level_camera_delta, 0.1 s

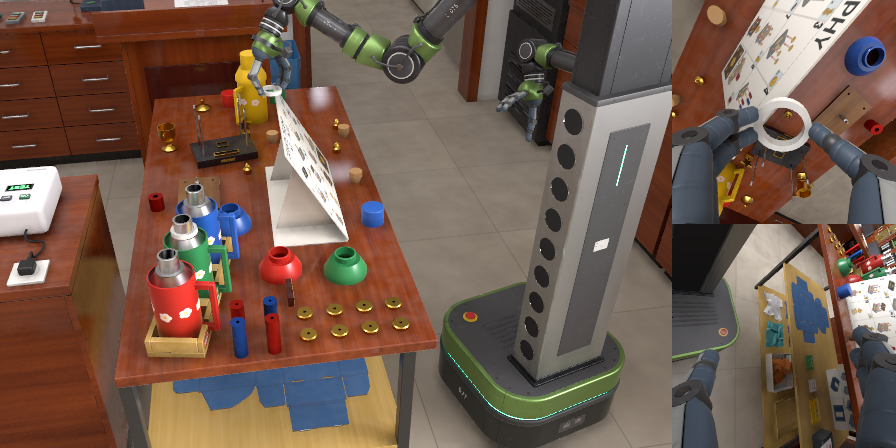R 545 932 1906, -49 55 -68, -68 -73 -10, 126, tips 0 -75 146, 12 74 147, -12 74 147. L -183 730 1722, 1 100 0, -74 0 -68, 47, tips 0 32 144, 12 -32 146, -12 -32 146. Base. Camera 1795, -1 57 83, 100 1 0

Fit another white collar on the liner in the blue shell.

R500500499 L499500499500500500485t500469489i500527492m500528491 B455535500
